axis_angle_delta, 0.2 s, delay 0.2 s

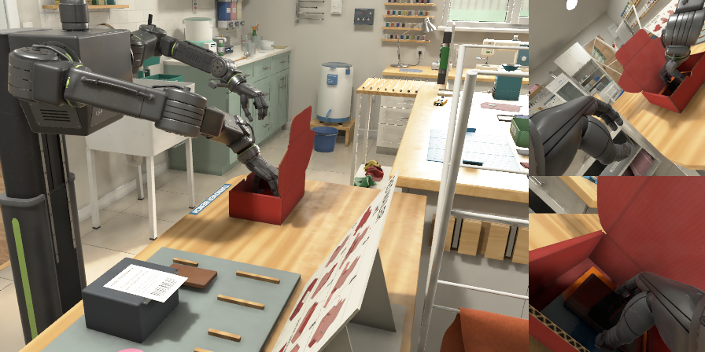R 516 90 25, 0 0 -100, 98 -18 0, 68, tips 13 0 105, 17 81 107, 3 82 105, -11 82 102, -23 80 90. L 427 367 178, 26 -15 -95, -86 41 -30, 28, tips 12 -19 104, 20 -60 105, 5 -60 105, -8 -33 56, -18 -32 50. Base. Camera 707 -1128 535, -15 93 -34, 99 17 2

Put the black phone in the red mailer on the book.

right position: 0.0 0.0 2.5; rotation: 0.60 0.77 0.21 0.1; gripper: 7.1; thumb: 0.0 -0.2 0.0; index: 0.0 0.2 -0.1; middle: 0.0 0.0 0.0; ring: 0.0 -0.1 0.0; little: 0.0 0.1 0.0
left position: 0.0 0.0 0.0; rotation: 1.00 -0.03 0.03 0.1; gripper: 2.7; thumb: 0.0 0.0 0.0; index: 0.0 0.1 0.0; middle: 0.0 0.1 0.0; ring: 0.0 0.0 0.0; little: 0.0 0.0 -0.1
base: 0.0 0.0 0.0
